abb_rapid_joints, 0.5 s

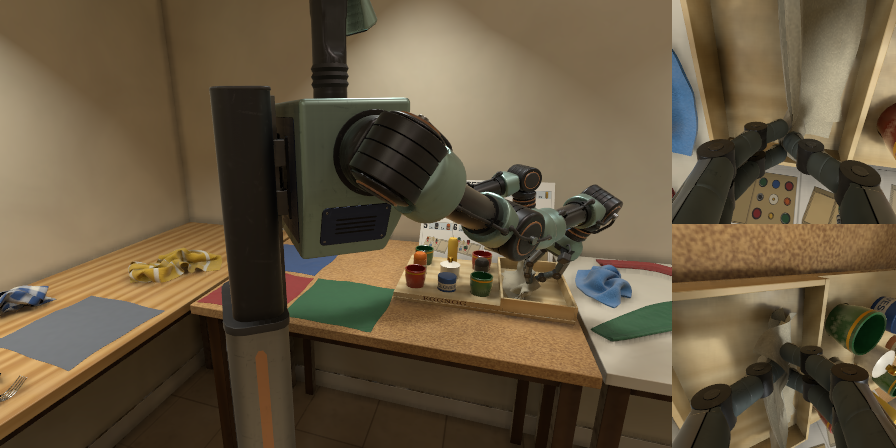R joints 55 -18 39 18 -102 -125, 594 39 90, -23 42 -88, -75 50 44, 0, tips 0 -7 147, 12 5 149, -12 5 147. L joints 52 -6 51 -6 -93 -33, 702 186 90, 19 2 -98, -78 60 -14, 0, tips 0 8 146, 12 -5 148, -12 -5 146. Torso joints 699. Base. Camera -148 -702 510, 27 92 -28, 96 -29 -2
T_ROB_R: MoveAbsJ [55.3,-17.8,38.6,18.1,-101.7,-125.1], vmax, fine, tool0;
T_ROB_R: g_MoveTo 0.0;
T_ROB_R: Set_thumb [0.0,-7.1,146.8];
T_ROB_R: Set_index [11.5,4.8,148.7];
T_ROB_R: Set_middle [-11.5,5.2,147.2];
T_ROB_L: MoveAbsJ [52.3,-6.1,51.3,-6.1,-92.6,-33.4], vmax, fine, tool0;
T_ROB_L: g_MoveTo 0.0;
T_ROB_L: Set_thumb [0.0,8.2,146.2];
T_ROB_L: Set_index [11.5,-4.7,147.6];
T_ROB_L: Set_middle [-11.5,-4.7,146.2];
Set_torso [699.2];
Set_base [0.0,0.0,0.0];

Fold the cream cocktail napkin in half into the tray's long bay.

T_ROB_R: MoveAbsJ [54.6,-17.9,38.1,12.8,-97.3,-126.7], vmax, fine, tool0;
T_ROB_R: Set_thumb [0.0,5.7,141.0];
T_ROB_R: Set_index [11.5,-7.1,143.4];
T_ROB_R: Set_middle [-11.5,-2.0,143.9];
T_ROB_L: MoveAbsJ [52.3,-6.9,46.8,-6.4,-84.6,-32.2], vmax, fine, tool0;
T_ROB_L: g_MoveTo 0.5;
T_ROB_L: Set_thumb [0.0,-1.1,142.4];
T_ROB_L: Set_index [11.5,3.8,144.2];
T_ROB_L: Set_middle [-11.5,1.1,143.6];
Set_base [0.1,0.0,0.0];
